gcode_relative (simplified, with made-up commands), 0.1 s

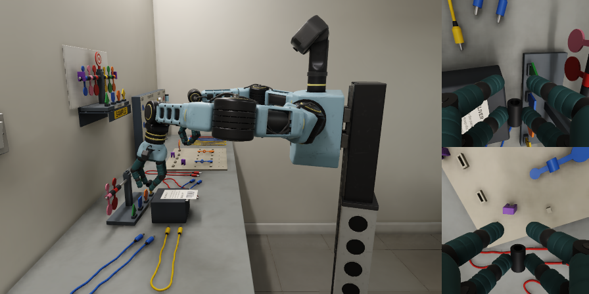R 653 -224 141, 20 -2 -98, -98 8 -20, 20, tips 19 -18 131, 19 18 131, -19 16 133, -19 -10 132. L 515 347 140, 21 6 -98, 94 26 21, 20, tips 19 18 131, 19 -18 131, -19 -14 133, -19 13 133. Base. Camera 7 1103 470, 33 -91 -24, -94 -33 0

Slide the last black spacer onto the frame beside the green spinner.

T1 G91 G1 X-0.6 Y0.4 Z0.9 A0.0 B0.0 C0.0 S19.9
T2 G91 G1 X-0.6 Y0.4 Z0.2 A0.0 B0.0 C0.0 S19.9
